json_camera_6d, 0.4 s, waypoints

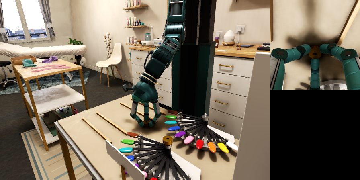R 43 119 658, 6 93 36, 90 -20 38, 22, tips 0 -19 153, 17 10 153, -17 10 153. Base. Camera 377, -6 -93 -35
{"arm": {"position": [0.043, 0.119, 0.658], "rotation": [-0.423, -0.298, 0.856, 0.904, -0.202, 0.377], "gripper": 0.022, "thumb": [0.000, -0.019, 0.153], "index": [0.017, 0.010, 0.153], "middle": [-0.017, 0.010, 0.153]}, "base": [0.000, 0.000, 0.000]}

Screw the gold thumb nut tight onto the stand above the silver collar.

{"arm": {"position": [0.043, 0.116, 0.657], "rotation": [-0.423, -0.298, 0.856, 0.904, -0.202, 0.377], "gripper": 0.006, "thumb": [0.000, -0.014, 0.150], "index": [0.010, 0.006, 0.149], "middle": [-0.010, 0.005, 0.150]}, "base": [0.000, 0.000, 0.000]}
